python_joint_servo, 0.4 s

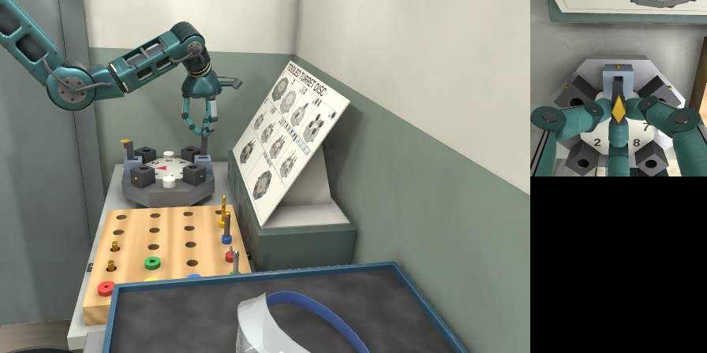R joints -28 29 88 26 -85 140, 500 276 1032, 3 1 -100, -30 -95 -1, 8, tips 0 -14 152, 11 6 153, -9 5 151. Torso joints 822. Base. Camera 636 -767 1387, 3 91 -42, 100 0 6
arm.servo_j([-0.487, 0.500, 1.542, 0.462, -1.487, 2.449])
arm.gripper.move(0.008)
arm.move_thumb(0.000, -0.014, 0.152)
arm.move_index(0.011, 0.006, 0.153)
arm.move_middle(-0.009, 0.005, 0.151)
torso.move(0.822)
base.move(0.000, 0.000, 0.000)

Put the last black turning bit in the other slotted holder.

arm.servo_j([-0.499, 0.475, 1.553, 0.442, -1.458, 2.419])
arm.gripper.move(0.000)
arm.move_thumb(0.000, 0.001, 0.144)
arm.move_index(-0.005, -0.006, 0.143)
arm.move_middle(0.000, -0.003, 0.145)
